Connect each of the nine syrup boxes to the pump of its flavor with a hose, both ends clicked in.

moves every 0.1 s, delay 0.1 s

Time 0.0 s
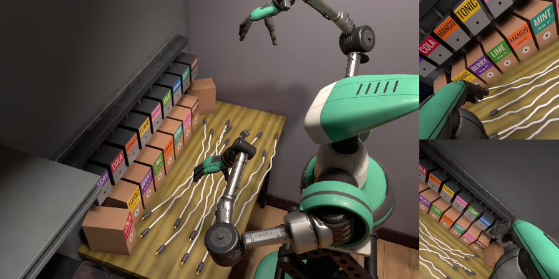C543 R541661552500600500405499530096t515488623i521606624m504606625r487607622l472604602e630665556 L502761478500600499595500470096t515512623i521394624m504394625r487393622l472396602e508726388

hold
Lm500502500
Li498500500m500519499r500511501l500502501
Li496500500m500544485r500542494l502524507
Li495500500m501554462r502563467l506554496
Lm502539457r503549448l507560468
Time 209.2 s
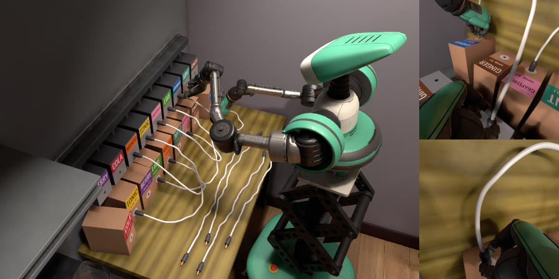C543 R507803638438543566490579439004t515534624i516559626m506545562r490543555l477542551e618761605 L472749588417556492470444423006t515468624i516439625m507456574r490460566l479461559e513724495

Rt505537481i508463479 Lt500497500i500504500
Rt505536482 Lt500497500i500499500
Rt504529488i506470486m500500499r500501499l501500499 Lt500497501
Rt502521493i504478491 L498500499500500501500t501489496i502514495m500500499r500500499l500500499
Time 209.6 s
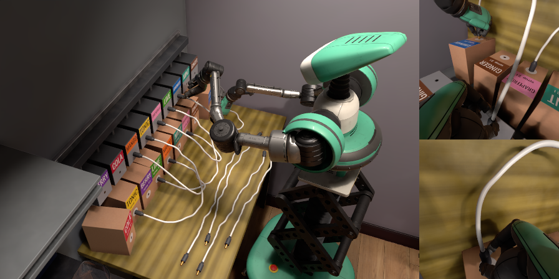C543 R507803638438544565491579439003t515534624i516560626m506545562r490543555l477542551e617761605 L472749588417556492470444423002t515465624i516441626m507456574r490460566l479461559e513724495

Rt502519493i504480492 L495500499499500501500t503476489i505527488m500500497r500500497l500500497
Rt502518494i503481493l500500501 L491500500496500502500t504466481i507537479
R500500500t502520493i502479492m500500501r500500501 L488500501492500503500t505464480i508538477m500500497r500500497l501500497
Rt502519493i502480492 L486501501488499505500t505463479i509539476m500500497r500500497
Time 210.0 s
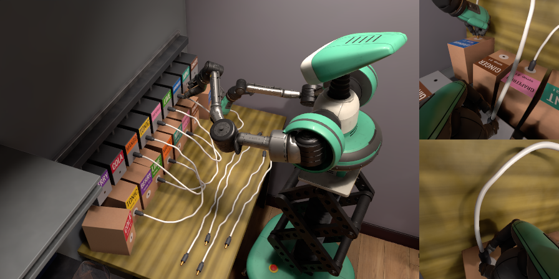C543 R507803638438544565491579439004t515534624i517560626m506545561r490544555l478542550e617761605 L471749588417555491470442424000t516463623i516443625m507456571r490460563l479460557e513724495

L483502501486499506500i508539476m500500497r500500497l500500498
L482502501485499507500m500500497r500500497l500500498
Rt502520493i501479491 L481502500485500508500m500500497r500500497l500500498
L481502500486499507500
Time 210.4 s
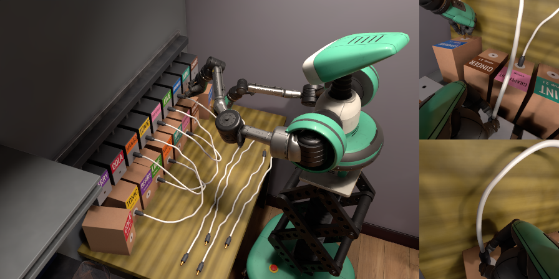C543 R508802638438544566491579439004t515534624i518560626m506545562r490544556l477542551e617761605 L471749588414547482474428436000t518462623i517443625m507456568r490460560l479460554e517720503

L482502499490499506500t502463479m500500497r500499498l500499498
L486501498494499504500t501466482i507535480m500500499r500499499l500499499
R496502500500500500500 L494501498t498483493i503518492m500500502r500500503l500500502
L498501498t496504500i499497500m499501508r500501504l500501505
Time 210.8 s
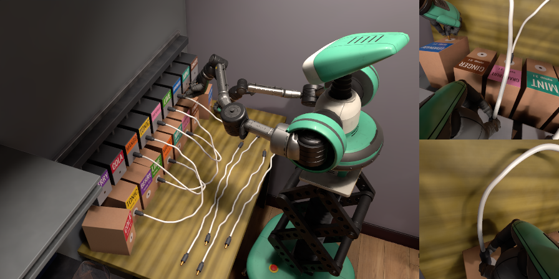C543 R508802638438544565491579439004t515534624i515560626m506545562r490544556l477542551e617761605 L471749588411539476478418447000t519463623i517443625m507456565r490459557l479460552e520718509

Rt503524490i505475489 L500501498t496512501i498489501m499499507r500500507
Rt502520493i504479492 L502499500t495513501i497487501m500500506r499499504
R500499500t502524490i505475489 L504496504i497489500m500500502r499499503l500500502
Rt502528488i506471486 L505496506t499503500i499496500m500500501r500500502
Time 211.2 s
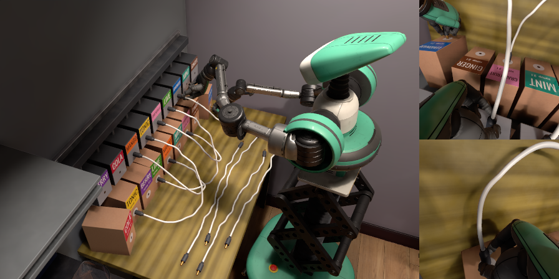C543 R507803638438544565491579439004t516534624i516560626m506545562r490544556l477542551e617761605 L471749588411538475479417448013t516472624i516434626m506456573r490460564l478461557e520718509

Rt501521492i504478491 Li500501500m500500501l500500502
Rt501520493i504479492 Lt500499500
Ll501500501
Rt502524491i501474489
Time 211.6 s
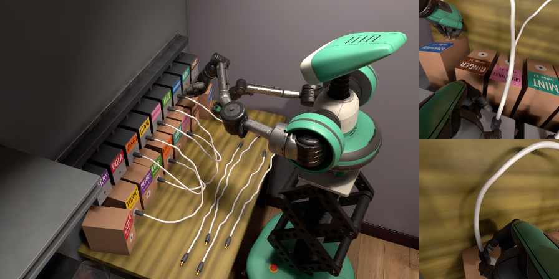C543 R507803638438543565491579439004t516534624i520560626m506545562r490544556l477542551e617761605 L473748590411538475480417448017t515476624i515431626m506456574r490460566l478461559e521717511

Rt502520493i501478491
hold
hold
hold
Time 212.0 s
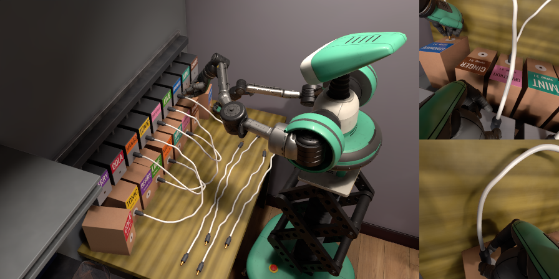C543 R507803638438544565491579439004t516534624i515560626m506545562r490544556l477542551e617761605 L473748590411538475479417448016t515475624i515431626m506456574r490460566l479461559e521717511

hold
hold
hold
hold
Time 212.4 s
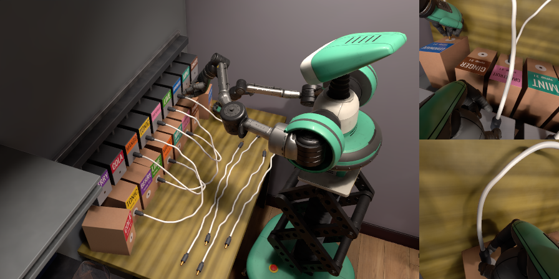C543 R507803638438544565491579439004t516534624i515560626m506545562r490544556l477542551e617761605 L473748590411538475479417448016t515475624i515431626m506456574r490460566l479461559e521717511

hold
R492499502500500499500
R483498504
R480498504t501522492i505476490
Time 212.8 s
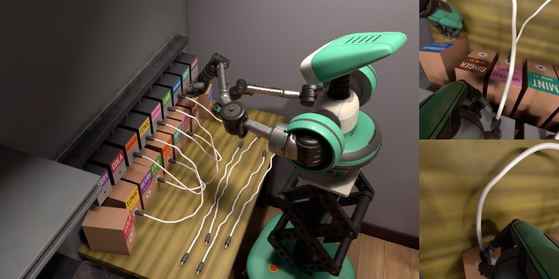C543 R506803639439544565491579439004t516534624i515560626m506545562r490544556l477542551e616761605 L473748590411538475479417448016t515475624i515431626m506456574r490460566l479461559e521717511

R483499503500499500500t501526489i505472487
R486499502t501530487i506469485
R487499502t500526490i505473488
R489498502499500500500t500521492i504477491
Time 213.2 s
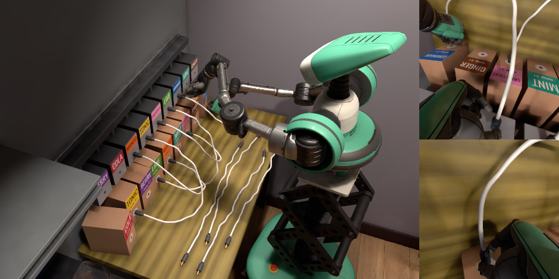C543 R499803640439545565492579439004t517534624i516560626m506545562r490544556l477542551e609758604 L473748590411538475479417448016t515475624i515431626m506456574r490460566l479461559e521717511

R490498503498500500500t501525489i505472487
R488497503494500502500t501529487i503468484 L499500500
R486498504490500503500t501532485i502465481
R484495506486500504500t502535482i507461478
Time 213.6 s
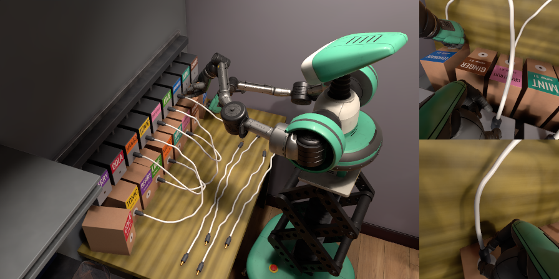C543 R497803640439547563492576436003t518535624i516561626m506545562r490544556l477542551e605756603 L473748589411538475480417448016t515475624i515431626m506456574r490460566l479461559e521717511

R483495508485500505500t503538479i509458474
R485497508484500505500
R485497508485500505500i508456474
R487498507488500505500t502533482
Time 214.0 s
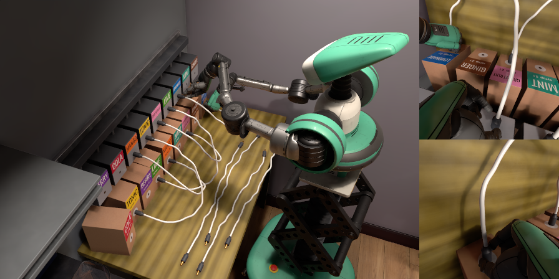C543 R495802641437557553490561422000t519540622i516565626m506545562r490544556l477542551e601753603 L474747589411538475480417448016t515475624i515431626m506456574r490460566l479461559e521717511

R491500506492500504500
R498501504496501503500t502527484
R503503503
R504503502
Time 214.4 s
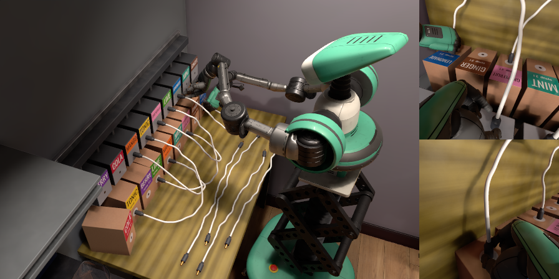C543 R494802641435561545488550414000t518546620i516569627m506545562r490544556l477542551e599752603 L473748589411538475480417448016t515475624i515431626m506456574r490460566l479461559e521717511

R502502502500500501500
R501502501
hold
Rt503525485i509452476
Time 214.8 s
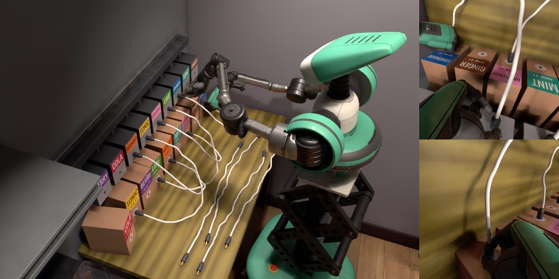C543 R495802641434560545487550414000t517545620i515569627m506545562r490544556l477542551e601753604 L472748589411538475480417448016t515475624i515431626m506456574r490460566l479461559e521717511

Rt503525486i508454478
R501502498502503500500t502513494i504476493
R500503493506507500500t500501500i500501500
R499504489509511500500t500501499i499502500
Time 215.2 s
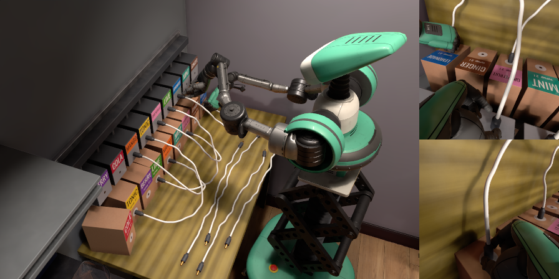C543 R495802641435559548485552416000t517542621i516567627m506545562r490544556l477542551e601754603 L473748590411538475479417448016t515475624i515431626m506456574r490460566l479461559e521717511

R499505487510512499500t500501499i499503500
R499502487508509499500t501502499i500503500
R499497488t501502499i500504500
R500496492t500494500i500502499m500499505r500500503l500500502
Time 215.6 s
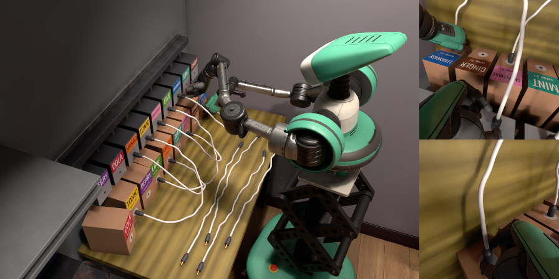C543 R495803638443553563474561425006t516537623i515571627m506545562r490544556l477542551e605758601 L473748590411538475479417448016t515475624i515431626m506456574r490460566l479461559e521717511

R500497496t499489501i500498499m500499506r500498505l501498505
Rt499487501i500497499m500500506r500497507l501497506
Rt499493502i500497500m500500503r500499504l501499503
Rt500498501i500498500m500500502r500500502l500500502
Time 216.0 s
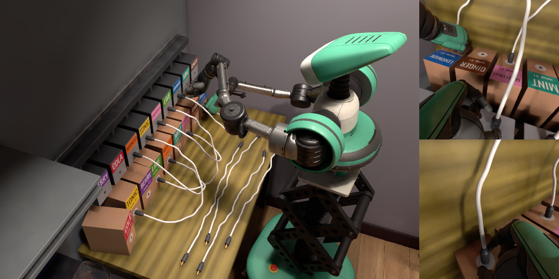C543 R495802636443553563474562425017t515526623i515570626m506544569r490541562l478540556e605758601 L473748590411538475479417448016t515475624i515431626m506456574r490460566l479461559e521717511

R501500499500501500500t499499501i500499500m500500502r500500502l500500502
R504502497500503500500m500500502
R507504494500505500500m500500502r500500502
R508504492500506500500m500500502r500500501l501500501
